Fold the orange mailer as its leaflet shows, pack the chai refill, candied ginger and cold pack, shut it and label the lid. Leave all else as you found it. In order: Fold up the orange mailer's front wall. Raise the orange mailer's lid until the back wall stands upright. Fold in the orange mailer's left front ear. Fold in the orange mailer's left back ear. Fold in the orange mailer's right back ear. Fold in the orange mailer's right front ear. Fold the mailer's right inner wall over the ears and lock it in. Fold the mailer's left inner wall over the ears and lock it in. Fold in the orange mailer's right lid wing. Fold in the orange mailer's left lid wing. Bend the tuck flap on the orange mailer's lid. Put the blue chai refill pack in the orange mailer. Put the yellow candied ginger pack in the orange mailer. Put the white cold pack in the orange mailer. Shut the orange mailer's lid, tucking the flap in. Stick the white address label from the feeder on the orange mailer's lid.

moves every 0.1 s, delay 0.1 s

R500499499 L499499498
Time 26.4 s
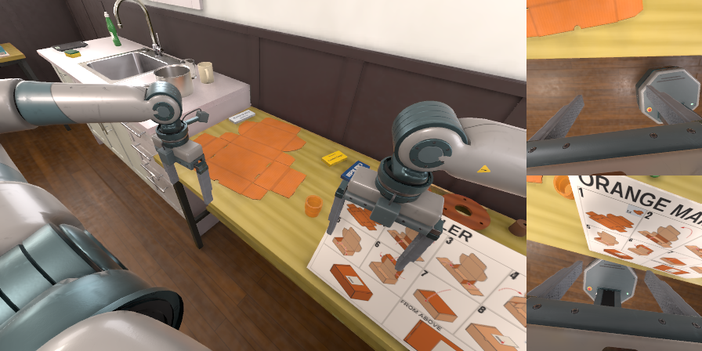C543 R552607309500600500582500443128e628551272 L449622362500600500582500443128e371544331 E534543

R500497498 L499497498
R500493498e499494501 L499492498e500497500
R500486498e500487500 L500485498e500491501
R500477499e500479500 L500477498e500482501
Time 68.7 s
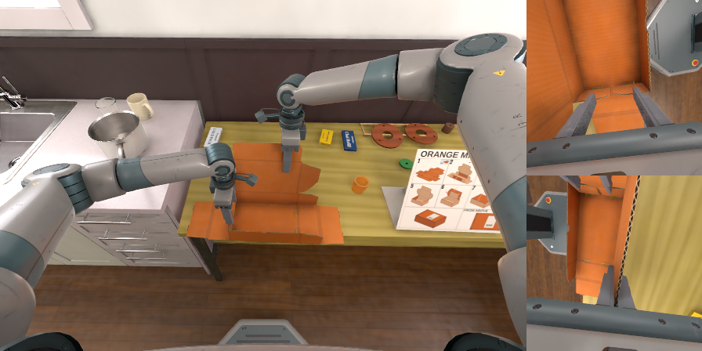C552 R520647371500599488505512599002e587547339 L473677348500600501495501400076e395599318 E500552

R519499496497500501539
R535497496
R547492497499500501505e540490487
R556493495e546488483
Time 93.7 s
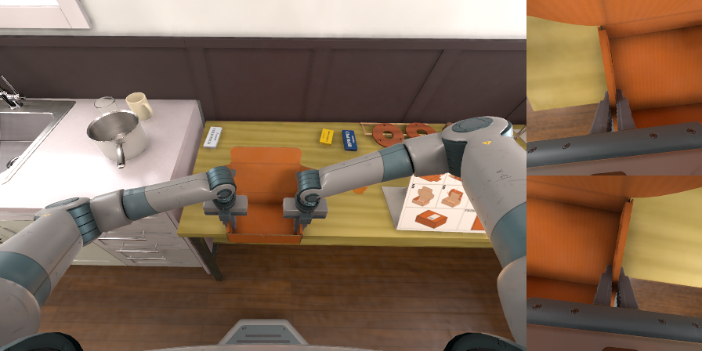C552 R532691337499600500600501498009e604578327 L472690339499600500600501498009e396615305 E500552

R542497530e525486491 L542497532
R545498533e522486492 L546498534
R546498534 L547498535
R544498533 L544499533
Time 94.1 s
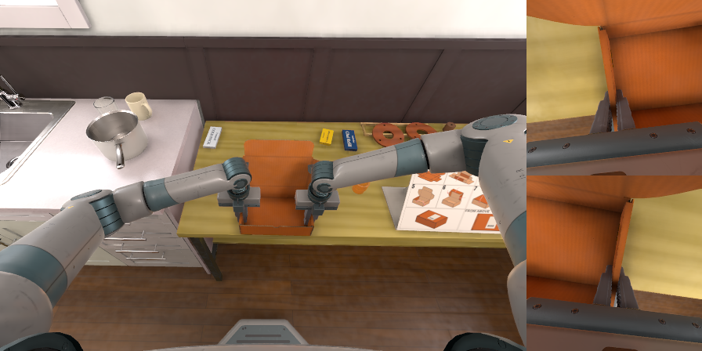C552 R544691345499600500600501499009e611575323 L484690347499600500600501498009e408615311 E500552

R534500526 L535500526
R523501517500499500523 L523502518501499499523
R511501508 L512502509
hold
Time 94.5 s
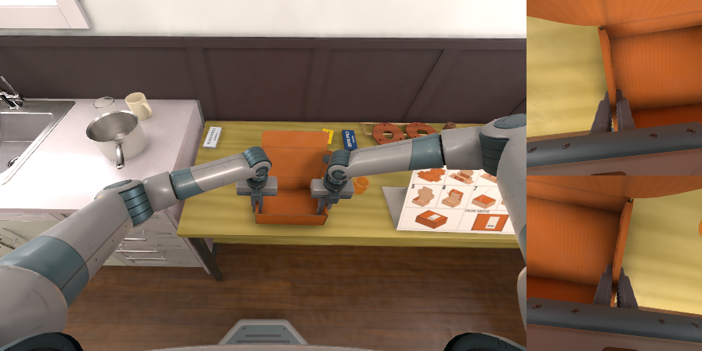C552 R556691354499600500600501499013e616572321 L496690357499600500600501499009e422614316 E500552

hold
L499500499
L499500499
R499496500 L499496499
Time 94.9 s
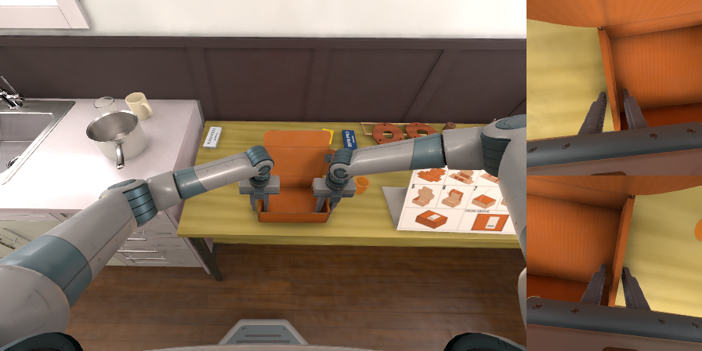C552 R557691355499600499600501499032e617573321 L498691358500600500600500499032e424614316 E500552

R499478501501500500503 L499478499e497489508
R498458503501500500504 L498458500500501500505
R500443505501499500500e511465500 L496443502500503500500
R504441506500495500505e513462498 L492441503500506500504
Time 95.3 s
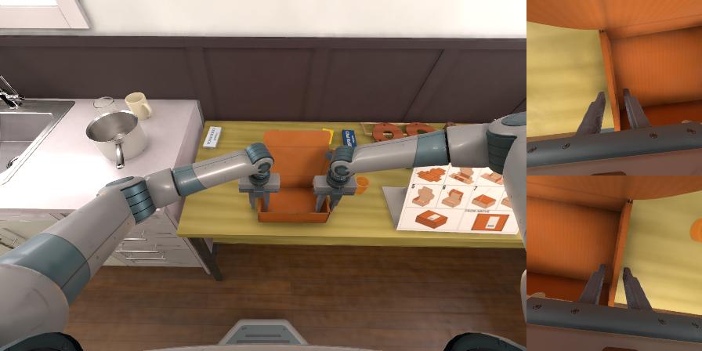C552 R557686356499600500600501499036e618569320 L498685358500600500600500499037e423611318 E500552

R516452510500485501500 L482452508500516499500
R527465514500474502504 L471465514500527498504
R536475517500466502500 L463475519501535498500
R539478519501462503505 L460479521501538497505
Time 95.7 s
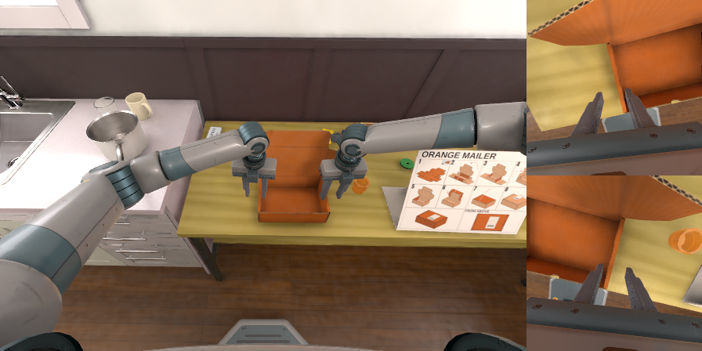C552 R561670359497600500599502513045e624559318 L493669360501600501599500485045e416603322 E500552

R541480519501461503500 L459480520501539497500
R539480521501461503500e515491488 L460480520501539497500
R530482530502462503500e503494498 L470479523501539497500
R519484541502463503500 L482477526502539496500
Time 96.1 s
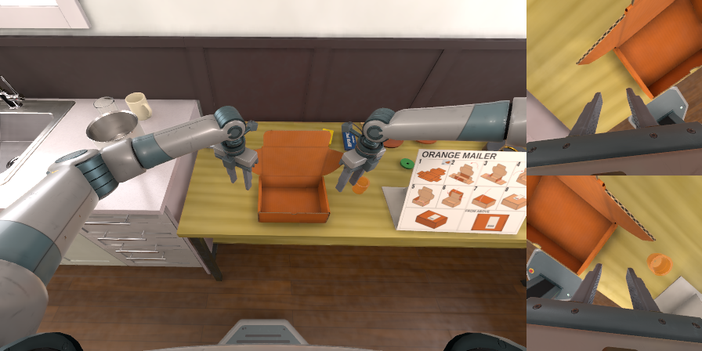C552 R573664365494600500588505548050e631555313 L482663366504600501586497449050e405595322 E500552

R510485550502464504500 L491476529502539495500
R506485554502465504504 L496476530502539495500
R505485554502465504500 L497475530502539495500
R504486553503466504503 L500476528502538495500
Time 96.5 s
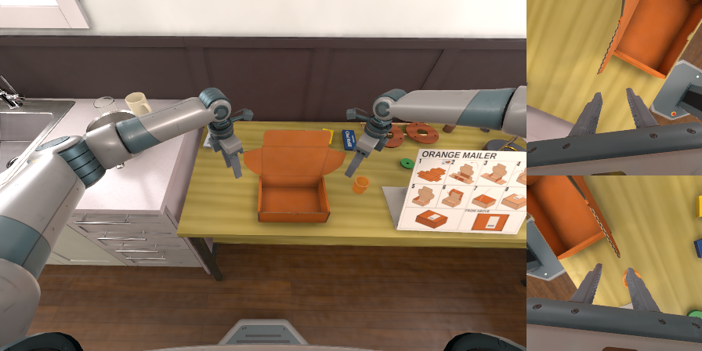C552 R580658380490599498557508582051e628555316 L476655377509600499552495414050e402588325 E500552

R501486550503466504500e457511527 L510478523503534496500
R495487544503467504500 L524483517503529497500
R478490531504471502500 L542488509502522498500
R464494516504477501500 L555492503502516499497e549493517
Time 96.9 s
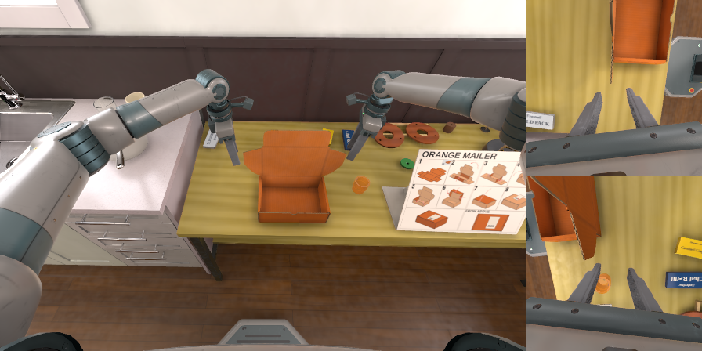C552 R581654397486599495522508597054e616559323 L478649385514599497514495401050e406582328 E500552

R467497505503485500500 L564495499502510500500e555495515
L566497497502506500493e557496513
L563498497
R498499498 L557498498501501500460
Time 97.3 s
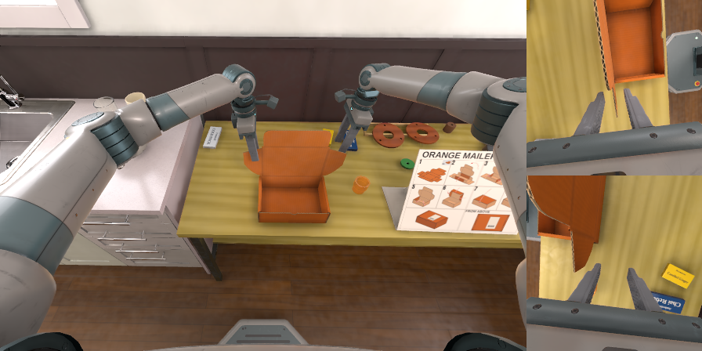C552 R572653401486599495501505600054e608559327 L497647386514599496499496400040e422580333 E500552

L539499498
hold
L505499499500500499500
hold
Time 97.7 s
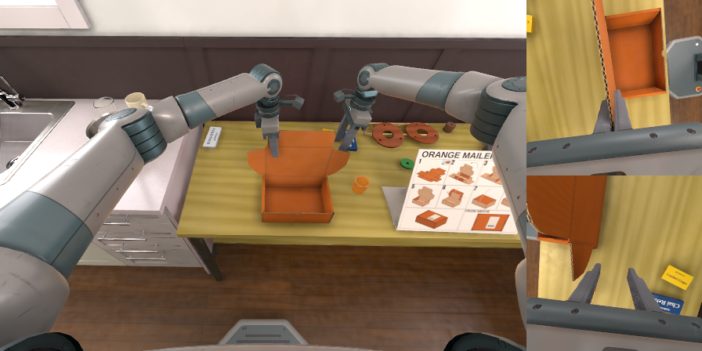C552 R571653401486599495501505600054e607559327 L512647385513599497498497400003e435580335 E500552

L499499499
L500500498
L500506497
L500512496
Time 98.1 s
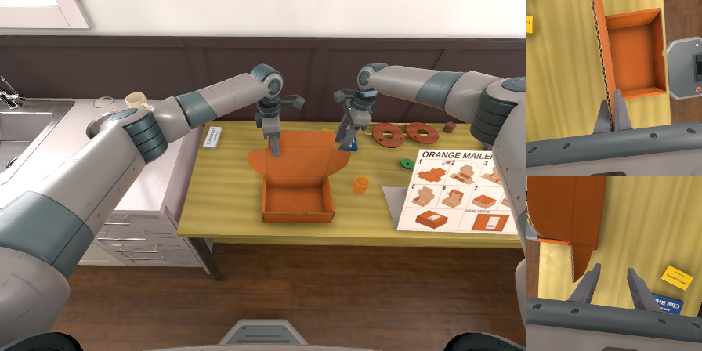C552 R571653401486599495501505600054e608559327 L512647386514599497498497400003e436580335 E500552

L499513496
L499513496
hold
hold
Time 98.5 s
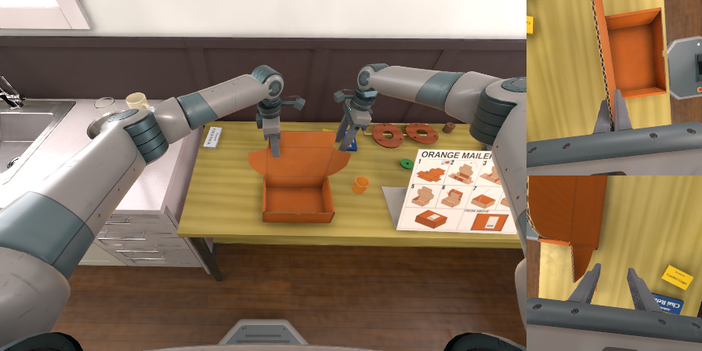C552 R571653402486599495501505600054e608560329 L513647386514599498498498400003e436580336 E500552

hold
R499499500
hold
hold
R498498499
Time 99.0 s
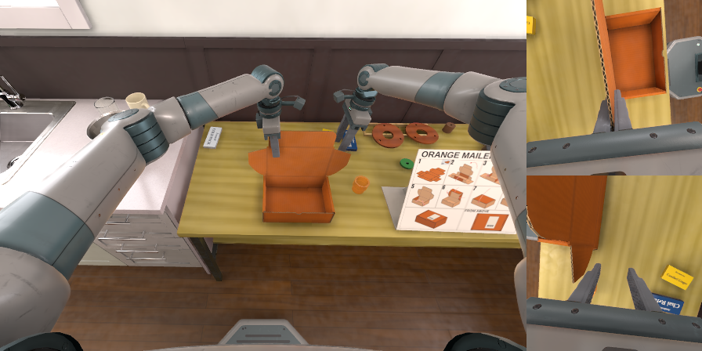C552 R571653402486599495501505600054e608560329 L513647386514599497498498400003e436580336 E500552

hold
R499498499
hold
hold
R505499485
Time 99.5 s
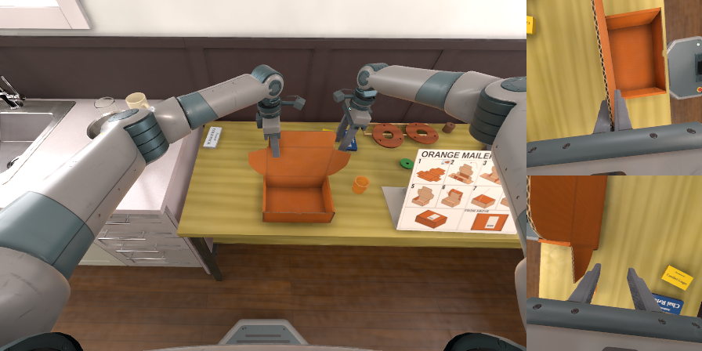C552 R571653402486599495501505600054e608560329 L513647386514599497498498400003e436580336 E500552

R509498471
R507498459e538489479
R498497456e532489482
R483498459e521490487
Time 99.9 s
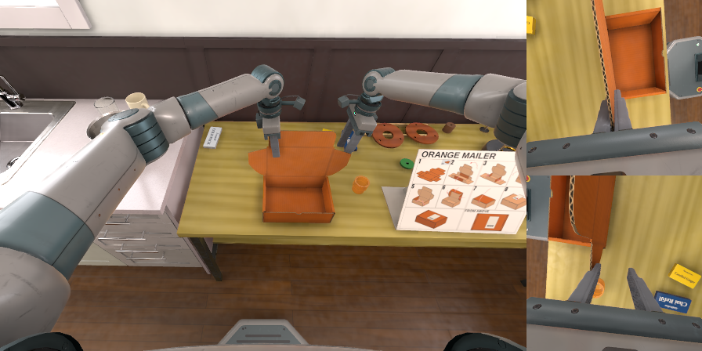C552 R573652393486599496501504600054e616558324 L512647386514599497498498400003e436580336 E500552

R471498463e510492493
R461498473
R455499482
R454499494
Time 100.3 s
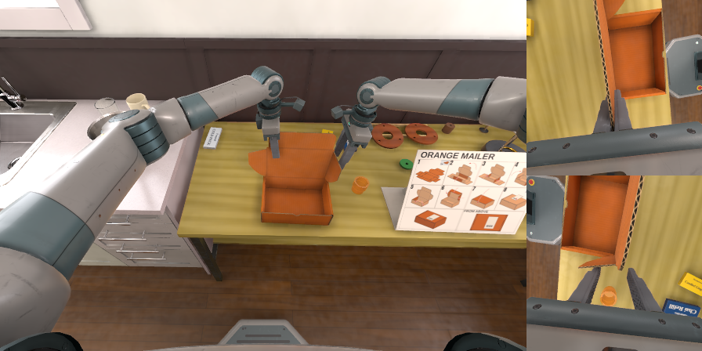C552 R566653383487599497501504600054e621555321 L512648386514599497496497400003e436580336 E500552

R456499503
R467500508
R479500509500501501487
R490500507
